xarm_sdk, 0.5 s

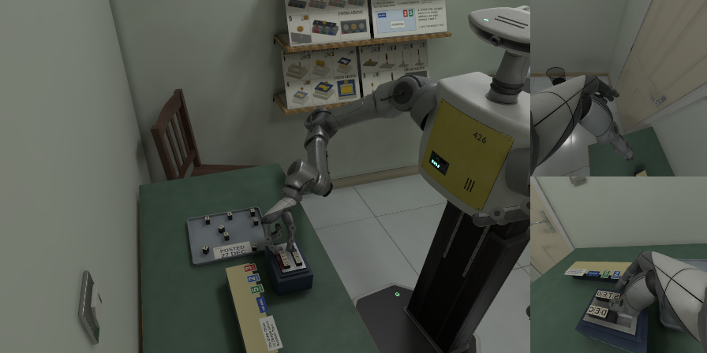R 551 -128 109, 10 70 -71, 99 -14 0, 13, tips 15 30 134, 16 70 136, 7 48 71, -11 45 63. L 501 378 583, 68 -32 -66, -19 -94 27, 104, tips 9 10 133, 25 -112 135, 6 -113 135, -11 -113 131. Base. Camera 888 542 939, -31 -73 -61, -92 39 0
right.set_servo_cartesian([551.2, -128.3, 109.2, 180.0, -44.9, 82.0])
right.set_gripper_position(105)
right.move_thumb(15.1, 30.0, 134.5)
right.move_index(16.2, 70.2, 135.7)
right.move_middle(7.4, 47.7, 71.3)
right.move_ring(-10.8, 44.9, 63.1)
left.set_servo_cartesian([501.2, 378.4, 583.3, 157.8, -44.6, 4.8])
left.set_gripper_position(850)
left.move_thumb(8.8, 9.9, 133.1)
left.move_index(24.9, -112.5, 134.8)
left.move_middle(6.5, -112.5, 135.3)
left.move_ring(-11.4, -113.3, 131.3)
base.move(0.0, 0.0, 0.0)

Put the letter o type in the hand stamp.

right.set_servo_cartesian([584.5, -197.4, 142.6, 179.5, -23.9, 91.4])
right.set_gripper_position(102)
right.move_thumb(14.8, 30.6, 133.9)
right.move_index(15.9, 70.3, 135.5)
right.move_middle(6.5, 46.0, 76.5)
right.move_ring(-10.8, 43.3, 70.4)
left.set_servo_cartesian([501.4, 378.1, 583.3, 157.8, -44.6, 4.7])
base.move(0.0, 0.1, 0.0)
